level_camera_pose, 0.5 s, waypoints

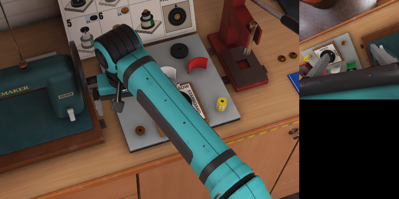R -71 997 629, 0 100 0, -99 0 -17, 110. Camera 1222, -1 84 55, 100 1 0
R482749407500600500401500483110

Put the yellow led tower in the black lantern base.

R497755414500600500402500478047
